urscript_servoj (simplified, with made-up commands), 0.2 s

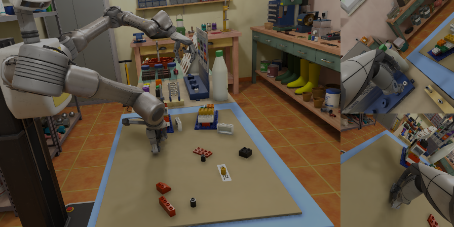R joints 81 79 -101 123 112 -30 -43, 513 -248 13, 0 0 -100, 12 99 0, 13, tips 16 29 122, 18 71 123, 6 47 79, -11 44 70. L joints 96 77 -92 114 74 -52 55, 684 272 228, 0 0 -100, -98 21 0, 44, tips 14 -21 134, 26 -81 135, 7 -81 135, -11 -44 71. Torso joints 677. Base. Camera 575 -1170 520, 0 93 -37, 99 -4 -9
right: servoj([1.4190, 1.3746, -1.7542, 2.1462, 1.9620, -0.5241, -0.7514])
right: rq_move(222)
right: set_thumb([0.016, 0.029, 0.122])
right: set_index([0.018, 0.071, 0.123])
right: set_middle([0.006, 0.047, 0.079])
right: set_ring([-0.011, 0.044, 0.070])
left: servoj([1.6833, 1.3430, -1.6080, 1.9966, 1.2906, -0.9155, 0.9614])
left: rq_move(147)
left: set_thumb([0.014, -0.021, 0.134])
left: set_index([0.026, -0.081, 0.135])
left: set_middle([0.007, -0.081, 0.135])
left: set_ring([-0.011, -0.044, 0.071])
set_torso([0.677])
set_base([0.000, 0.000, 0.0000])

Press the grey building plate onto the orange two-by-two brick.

right: servoj([1.4441, 1.3787, -1.7581, 2.1504, 1.9780, -0.5337, -0.7481])
right: rq_move(255)
right: set_thumb([0.016, 0.034, 0.121])
right: set_index([0.018, 0.066, 0.122])
right: set_middle([0.006, 0.047, 0.077])
right: set_ring([-0.011, 0.044, 0.069])
left: set_thumb([0.013, -0.020, 0.134])
set_base([0.000, 0.000, -0.0001])
